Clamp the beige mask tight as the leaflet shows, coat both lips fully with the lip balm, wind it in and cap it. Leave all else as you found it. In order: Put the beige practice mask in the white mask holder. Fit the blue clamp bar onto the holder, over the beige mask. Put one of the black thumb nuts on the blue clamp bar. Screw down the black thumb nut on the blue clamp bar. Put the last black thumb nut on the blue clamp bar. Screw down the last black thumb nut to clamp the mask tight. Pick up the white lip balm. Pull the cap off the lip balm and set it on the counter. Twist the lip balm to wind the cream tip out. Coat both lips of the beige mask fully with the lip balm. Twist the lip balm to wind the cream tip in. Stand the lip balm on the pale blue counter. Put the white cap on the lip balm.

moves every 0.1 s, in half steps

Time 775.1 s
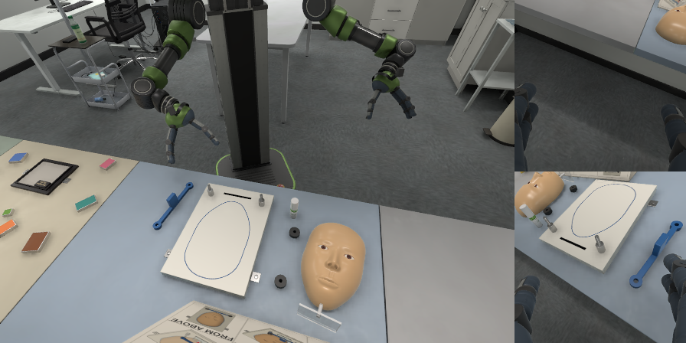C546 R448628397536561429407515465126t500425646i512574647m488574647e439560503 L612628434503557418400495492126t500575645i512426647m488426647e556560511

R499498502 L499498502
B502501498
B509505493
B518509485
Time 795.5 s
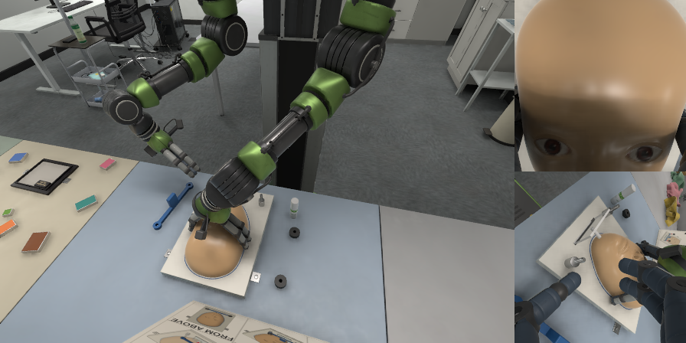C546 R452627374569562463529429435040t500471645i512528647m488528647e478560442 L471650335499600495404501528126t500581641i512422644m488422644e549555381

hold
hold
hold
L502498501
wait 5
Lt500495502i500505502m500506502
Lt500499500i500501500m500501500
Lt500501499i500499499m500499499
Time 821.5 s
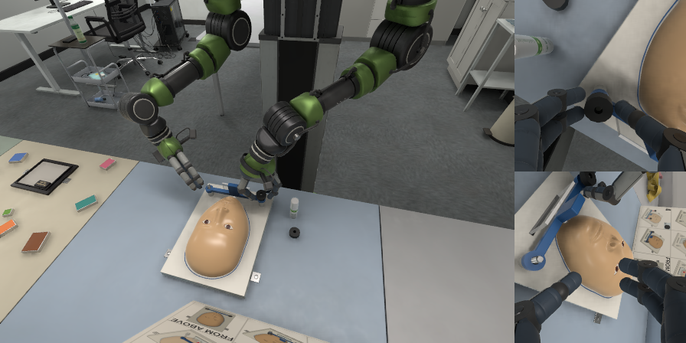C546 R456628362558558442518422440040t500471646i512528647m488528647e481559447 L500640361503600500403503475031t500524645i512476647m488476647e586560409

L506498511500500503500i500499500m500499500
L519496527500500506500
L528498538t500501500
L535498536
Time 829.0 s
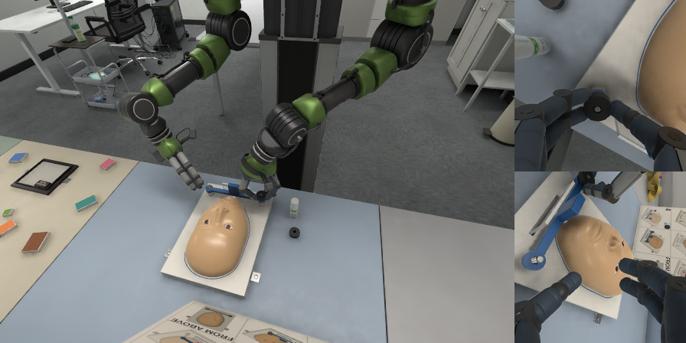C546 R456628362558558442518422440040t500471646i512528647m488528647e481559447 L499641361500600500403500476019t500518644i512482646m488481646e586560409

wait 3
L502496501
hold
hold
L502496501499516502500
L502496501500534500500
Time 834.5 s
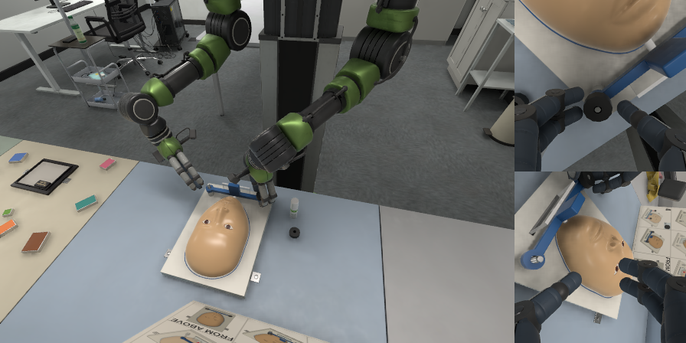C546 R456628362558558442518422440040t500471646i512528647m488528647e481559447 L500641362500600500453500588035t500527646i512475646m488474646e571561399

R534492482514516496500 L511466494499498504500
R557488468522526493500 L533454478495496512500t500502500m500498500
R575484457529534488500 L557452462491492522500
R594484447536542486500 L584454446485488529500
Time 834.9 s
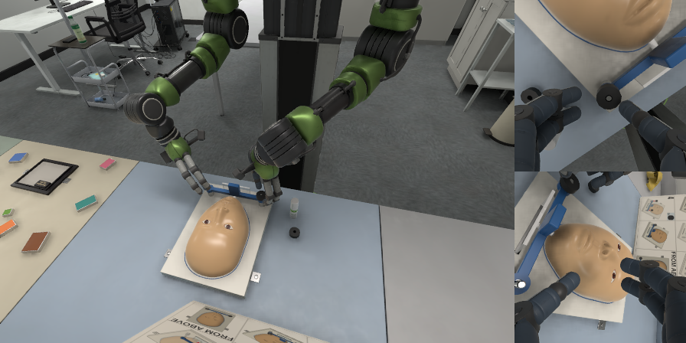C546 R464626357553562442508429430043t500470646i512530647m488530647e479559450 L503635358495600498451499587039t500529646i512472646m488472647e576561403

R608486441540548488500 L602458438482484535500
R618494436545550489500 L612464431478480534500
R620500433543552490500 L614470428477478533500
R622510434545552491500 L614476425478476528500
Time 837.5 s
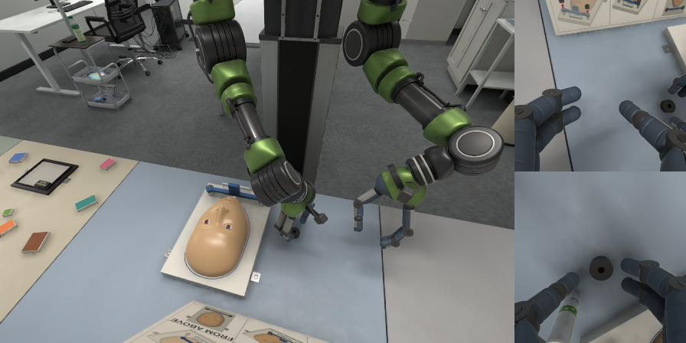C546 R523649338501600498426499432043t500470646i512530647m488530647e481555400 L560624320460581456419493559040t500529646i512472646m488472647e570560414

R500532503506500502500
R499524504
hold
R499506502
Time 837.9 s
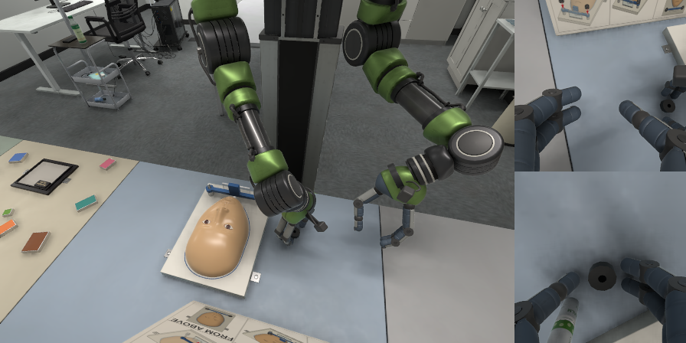C546 R523653339500600500426500432043t500470646i512530647m488530647e483552395 L560624320460580456419493559040t500529646i512472646m488472647e570560414

L499498502
Rt500505500i500495500m500496500
Rm500495500
Rt500506500i500495500m500495500
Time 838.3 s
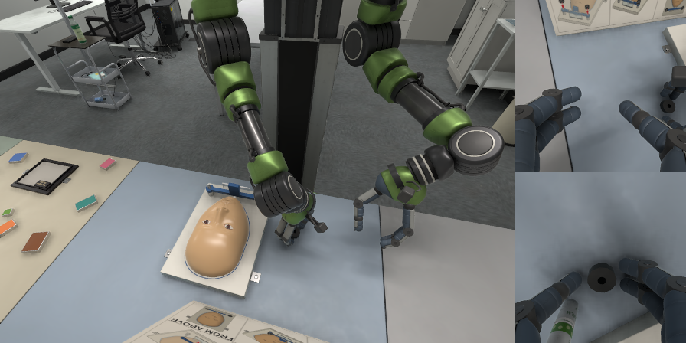C546 R523654338500600500426500432037t500473646i512527647m488527647e483552395 L560624320460580456419493559040t500529646i512472646m488472647e570560414

Rt500506500i500495500m500495500
Rt500506500i500495500m500495500
Rt500506500i500495500m500495500
Rt500506500i500495500m500495500
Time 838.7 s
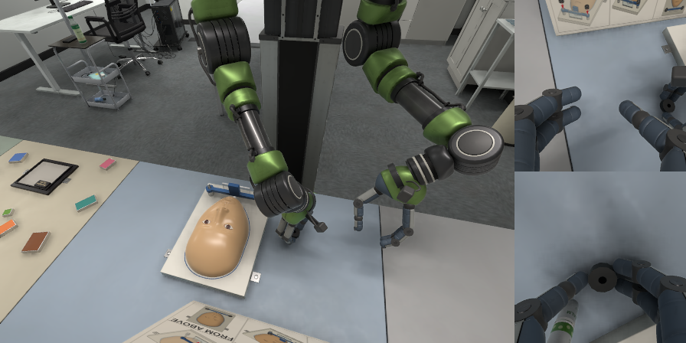C546 R523654339500600500426500432027t500479646i512522647m488522647e483552395 L560624320460580456419493559040t500529646i512472646m488472647e570560414

Rt500501500i500498500m500495500
Rt500503499i500498499m500498500
Rt500508497i500494498m500496498
Rt500513495i500491497m500493497
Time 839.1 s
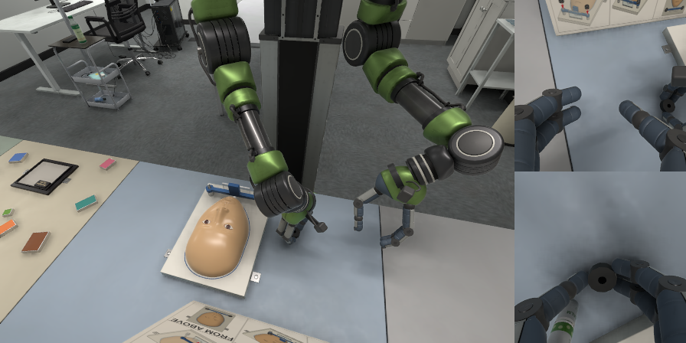C546 R523654339500600500426500432024t500480646i512521647m488520647e483552395 L560624320460580456419493559040t500529646i512472646m488472647e570560414

Rt500513495i500490497m500491497
hold
Ri500489497
Rm500490497
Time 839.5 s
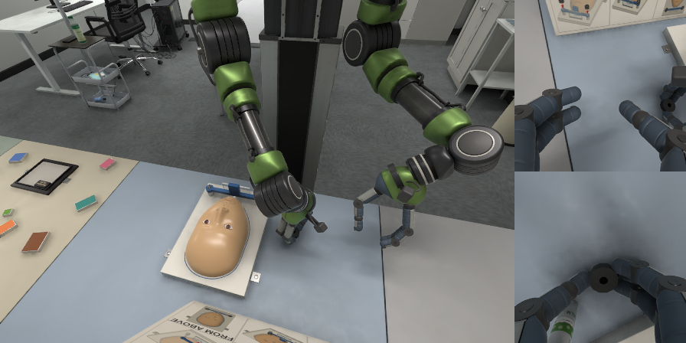C546 R523654339500600500426500432021t500482645i512520647m488520646e483552395 L560624320460580456419493559040t500529646i512472646m488472647e570560414

hold
hold
R497480500500502500500
R490462499500506500500
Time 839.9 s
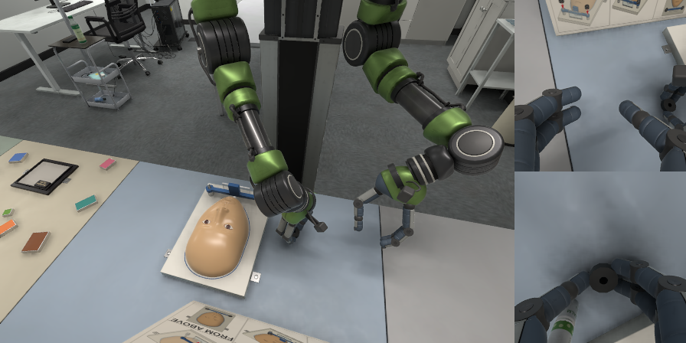C546 R523652338500600500426500433021t500482645i512520647m488520646e483552395 L560624320460580456419493559040t500529646i512472646m488472647e570560414

R469442499501518496500
R445430502502530494500
R416426514502540494500
R398426528502542494500
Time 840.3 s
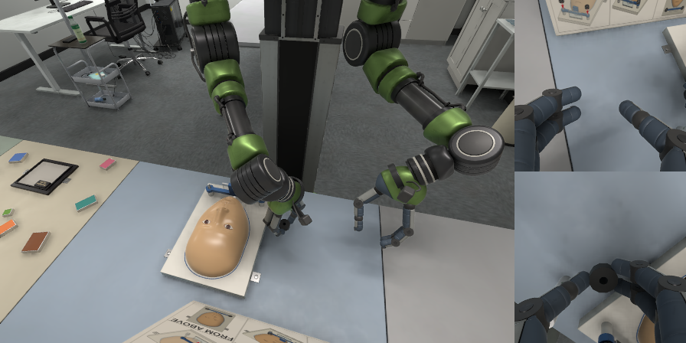C546 R513641339503600501416503446021t500482645i512520647m488520646e477557405 L560624320460580456419492559040t500529646i512472646m488472647e570560414

R387434547498536496500
R383440560495528496500
R384448571494520498500
R386454578496516499500
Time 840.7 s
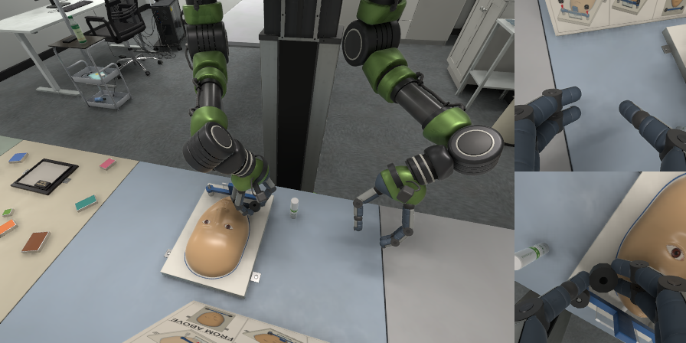C546 R494632348506600498409505460021t500482645i512520647m488520646e469561424 L560624320460580456419493559040t500529646i512472646m488472647e570560414

R388462582496514502500
R388470582497514503500
R393482579499514504500
R403496574502514507500
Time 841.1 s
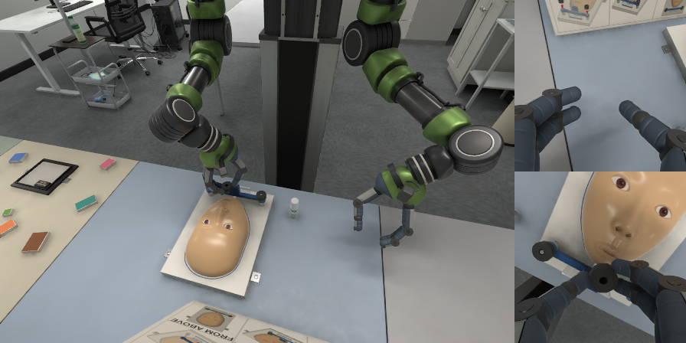C546 R476627361505600496406503467021t500482645i512520647m488520646e469561440 L560624320460580456419493559040t500529646i512472646m488472647e570560414

R415510566503514508500
R427520558504512511500
R442528550505510510500
R457532540505508510500
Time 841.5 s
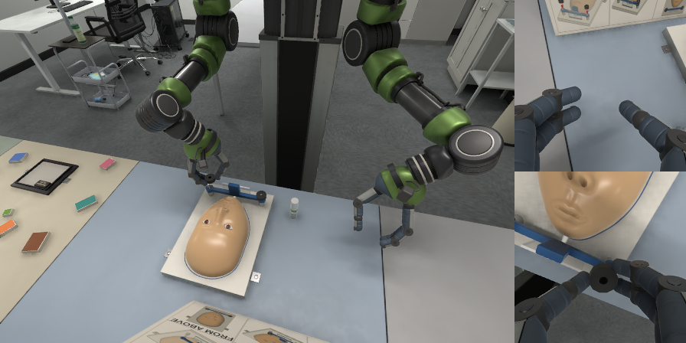C546 R464630370500600498404499474021t500482645i512520647m488520646e473560447 L560624320460580456419493559040t500529646i512472646m488472647e570560414

R473532527
R484530515
R493520508500500503500
hold
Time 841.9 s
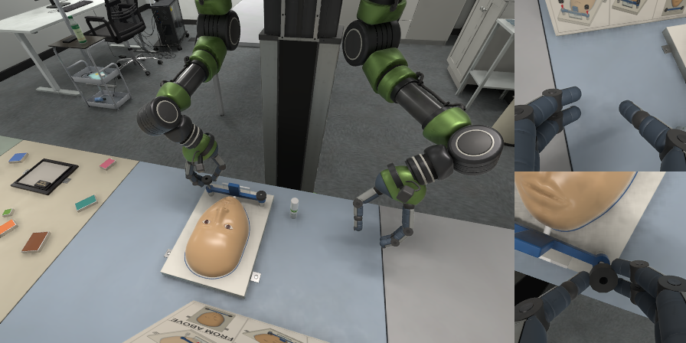C546 R461635372497600499403497475021t500482645i512520647m488520646e474560448 L560624320460580456419493559040t500529646i512472646m488472647e570560414

hold
hold
hold
R502504501499500502500t500510497i500489496
R502508501497500503500
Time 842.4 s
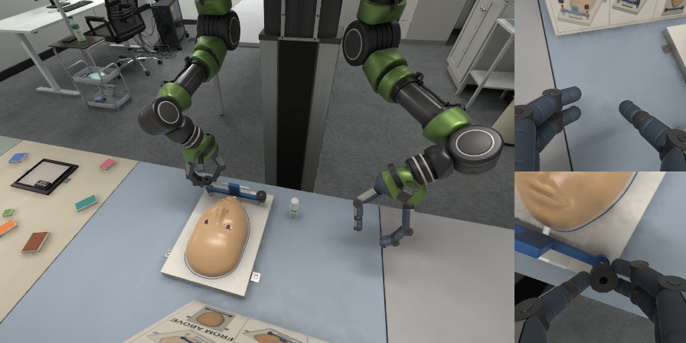C546 R461635372497600499403497475021t500482645i512520647m488520646e474560448 L560624320460580456419493559040t500529646i512472646m488472647e570560414

R502510501
R500508503
R500508503
hold
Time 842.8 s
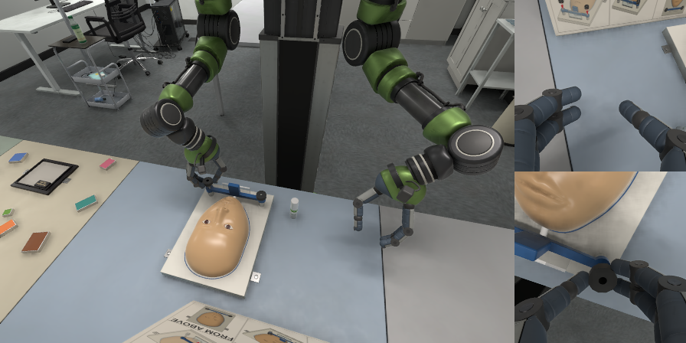C546 R462637372496600498403496475021t500481645i512519646m488519646e474560448 L560624320460580456419493559040t500529646i512472646m488472647e570560414

R500506503
R502504501498500499500
R502508501
R502508501
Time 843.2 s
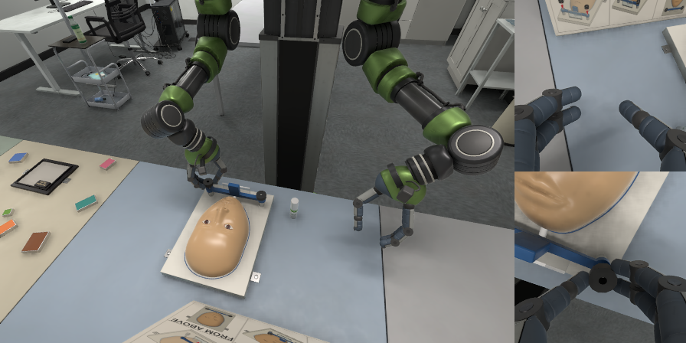C546 R462638372496600498403496475021t500481645i512519646m488520646e474560448 L560624320460580456419493559040t500529646i512472646m488472647e570560414

R500510503
R500510503 L500500503499500502500
R500512503
R500512500
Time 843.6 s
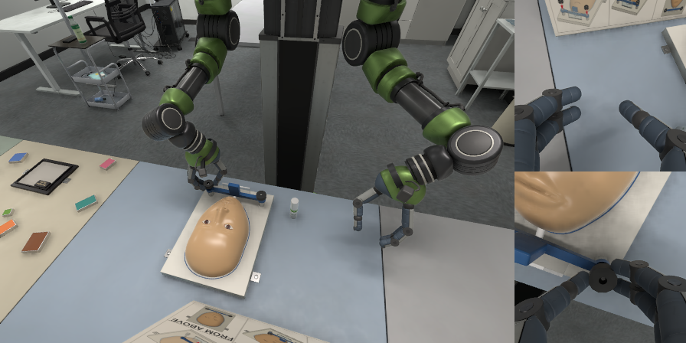C546 R461640372496600498403496475021t500482645i512520646m488520646e474560448 L560624320460580455419492559040t500529646i512472646m488472647e570560414

L502498501
R500498503
R500498503
L499500502
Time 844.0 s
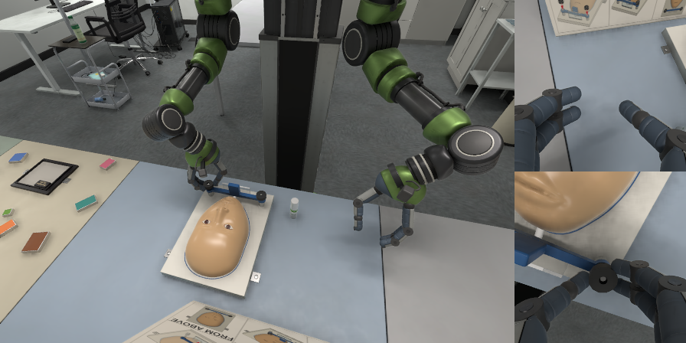C546 R461640372497600498403496475021t500482645i512520646m488520646e474560448 L560624320460580455419492559040t500529646i512472646m488472647e570560414

R502500501
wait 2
Rt500509497i500491497m500491497
Rt500504499i500496499m500496499
Rt500499500i500501500m500501500
Rt500498500i500502500m500502500
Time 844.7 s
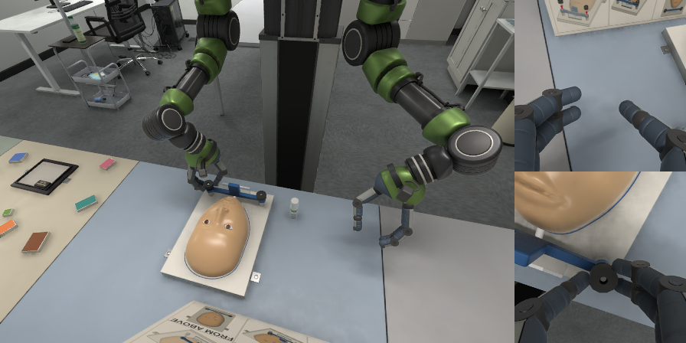C546 R462640372497600498403496475024t500480645i512522647m488522647e474560448 L560624320460580455419492559040t500529646i512472646m488472647e570560414

Rt500497500i500503500m500503500 L502498501
Rt500496500i500503500m500503500
Rt500494500i500504500m500504500
Ri500502500
Rm500501500
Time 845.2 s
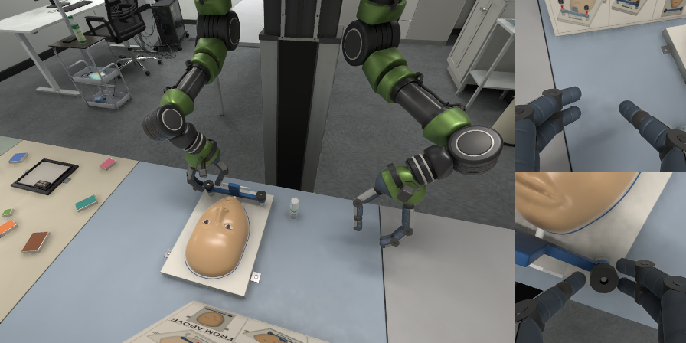C546 R462640372496600498403496475033t500475645i512525647m488525647e474560448 L560624320460580455419492559040t500529646i512472646m488472647e570560414

hold
hold
R491498489503500497500
R480496474504500493500
R469496465504500493500
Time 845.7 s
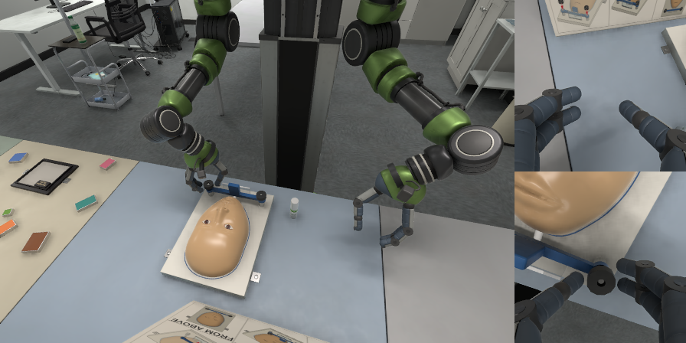C546 R460640371498600499403497475035t500474645i512525647m488525647e473560445 L560624320460580455419492559040t500529646i512472646m488472647e570560414

R464498468
R460500478
R458500493t500505499
R460500512t500507499
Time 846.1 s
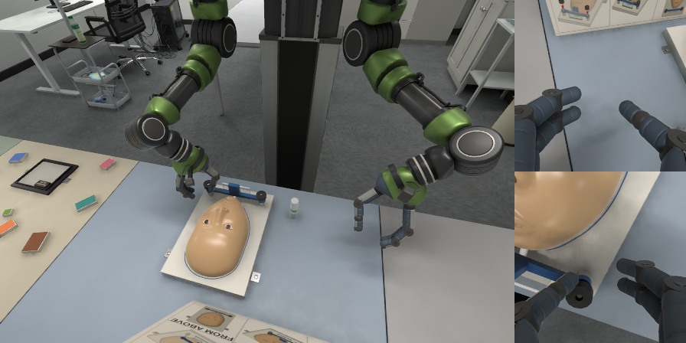C546 R455640365500600499403500475040t500468646i512525647m488525647e471561438 L561624320460580455419492559040t500529646i512472646m488472647e570560414

R464500529t500509499
R476502545
R493502553t500502500
R512502547t500497501
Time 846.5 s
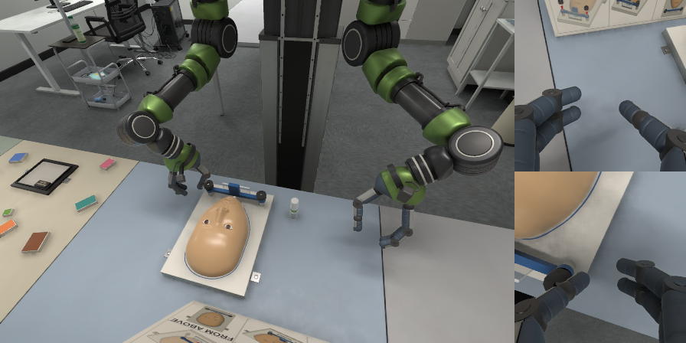C546 R450639370500600499403500476027t500481644i512525647m488525647e472561439 L560624320460580455419492559040t500529646i512472646m488472647e570560414

R525502541t500494501
R536502526t500492502
R545502513t500489502
R546502496t500486503
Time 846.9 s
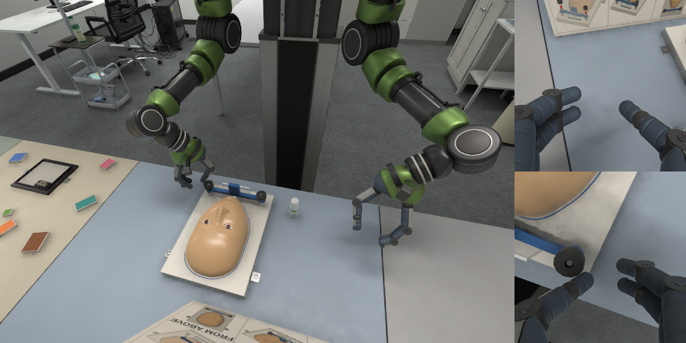C546 R453640376500600500403500475024t500484643i512525647m488525647e474560445 L560624320460580455419493559040t500529646i512472646m488472647e570560414

R544502475t500484503
R529502461t500489502
R511502457
R492500461t500500501
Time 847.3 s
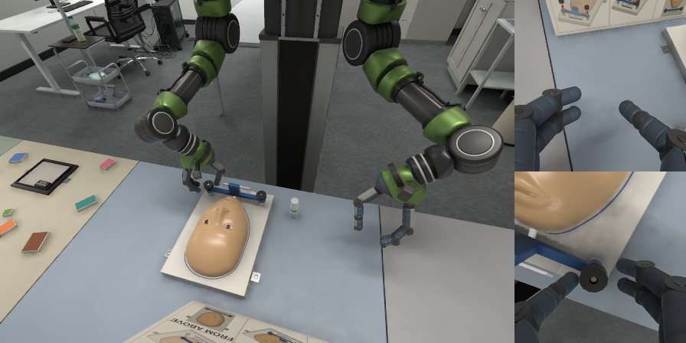C546 R459640371500600500403500475041t500468646i512525647m488525647e473560443 L561624320460580455419492559040t500529646i512472646m488472647e570560414

R477500469t500505500
R466500484t500506499
R461498495t500506499
R461500511t500508498
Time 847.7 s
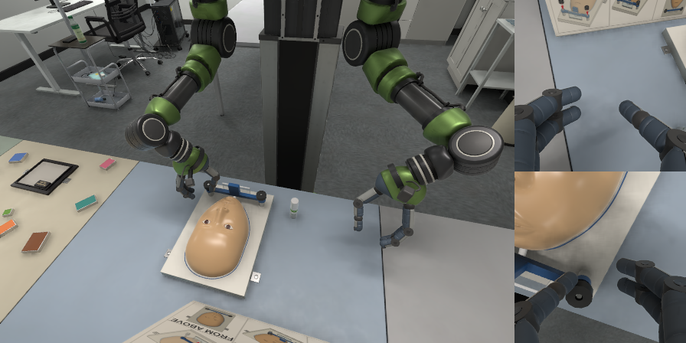C546 R455640366500600499403500475042t500467647i512525647m488525647e471561438 L560624320460580455419492559040t500529646i512472646m488472647e570560414

R462500528t500510498
R474502544t500510498
R492500554503498500500t500504499
R510500549t500499500
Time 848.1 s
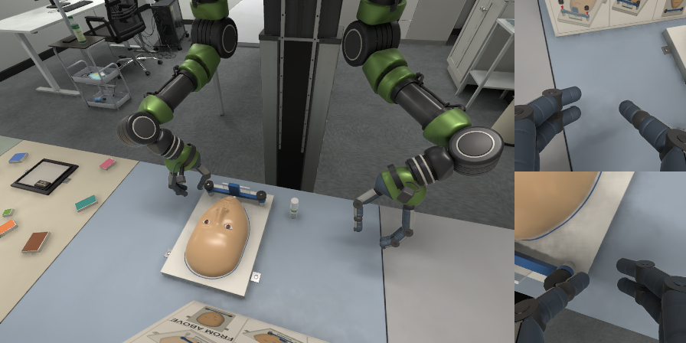C546 R450640370500600499403500476028t500481644i512525647m488525647e472561439 L560624320460580455419492559040t500529646i512472646m488472647e570560414

R525502541t500496501
R536502526t500494502
R542502513t500491503
R545502497t500487504
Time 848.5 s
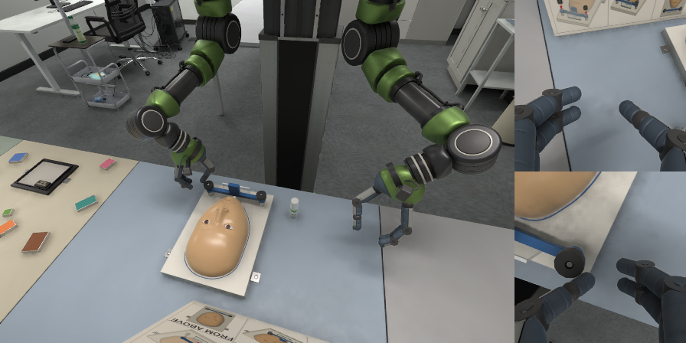C546 R453640376500600501403500476022t500487642i512525647m488525647e474560444 L560624320460580455419493559040t500529646i512472646m488472647e570560414

R544502477t500482505
R530502460t500484503
R513502452t500491501
R501502463t500497500
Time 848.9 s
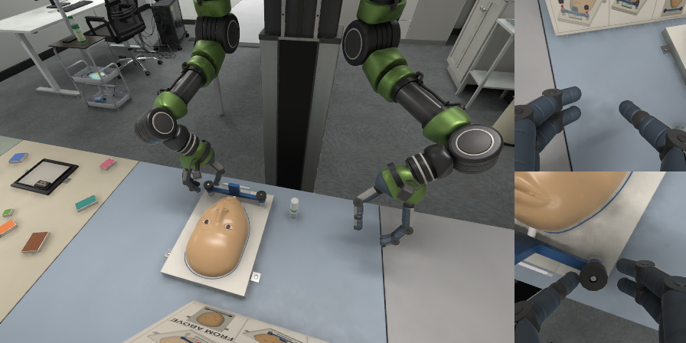C546 R459640372500600500403500475040t500469646i512525647m488525647e473560443 L560624320460580455419492559040t500529646i512472646m488472647e570560414

Rt500504500
R498498496t500506499
Rt500506499
hold
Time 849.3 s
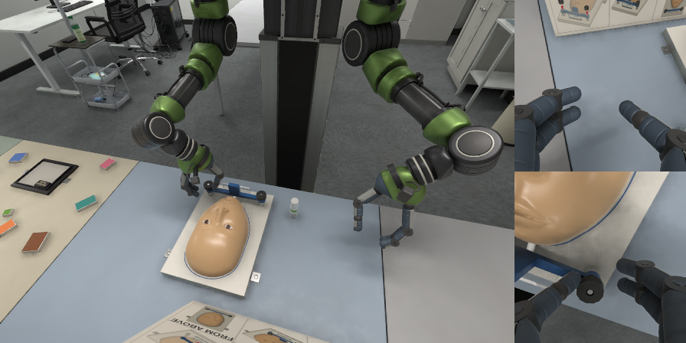C546 R459640368500600500403500475038t500471646i512525647m488525647e472561441 L560624320460580455419492559040t500529646i512472646m488472647e570560414

Rt500504499
R496500499
R487500494t500504499
R475500489
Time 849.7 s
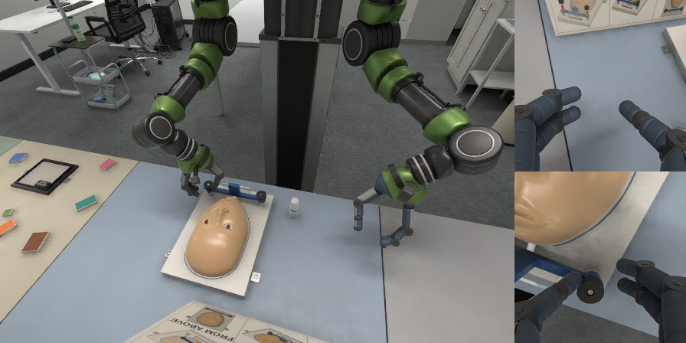C546 R459640368500600500403500475037t500472646i512525647m488525647e472561441 L560624320460580455419492559040t500529646i512472646m488472647e570560414

R468500491t500505499
R463500499
R463500512t500508499
R466500526t500508499
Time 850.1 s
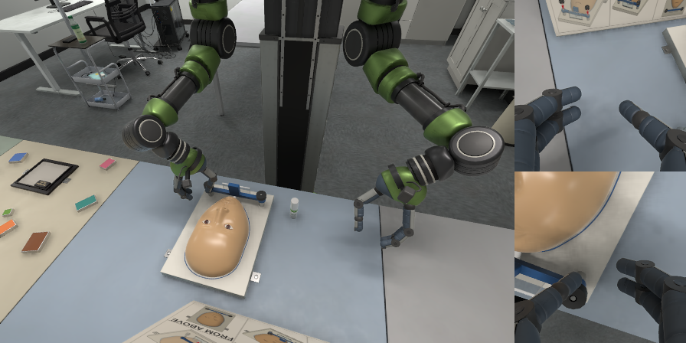C546 R453640365500600499403500476035t500474645i512525647m488525647e471561437 L561624320460580456419492559040t500529646i512472646m488472647e570560414

R475500537t500505499
R487500542
R501502541t500497501
R505500531t500492502i500502500m500502500
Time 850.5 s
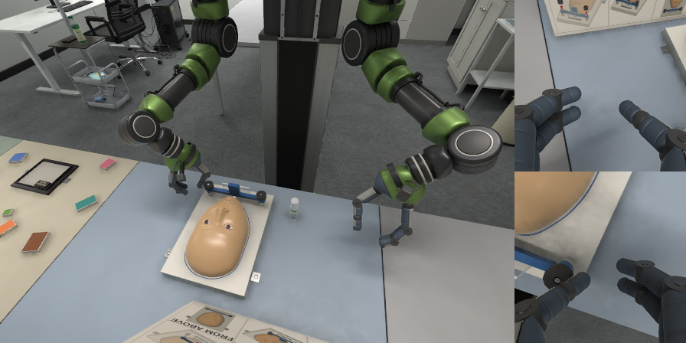C546 R450640370500600500403500476027t500481644i512525647m488525647e472561440 L560624320460580455419492559040t500529646i512472646m488472647e570560414

R488500508t500490502
R477500480t500488502
R487500454t500488502
R514500445t500491501
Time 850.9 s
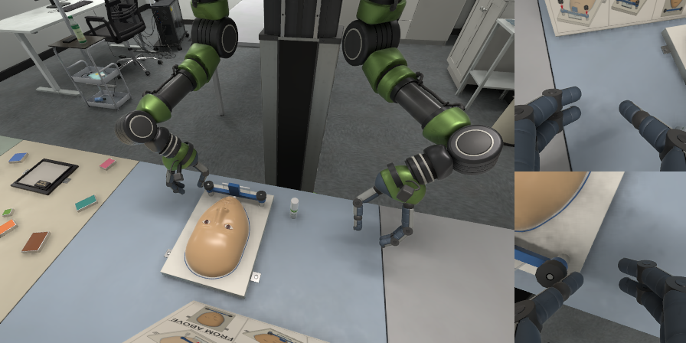C546 R448640371500600500403500475037t500474645i512527647m488527647e471561437 L560624320460580455419492559040t500529646i512472646m488472647e570560414

R544498450
R562500472
R567498503t500499500
R560498532t500503500
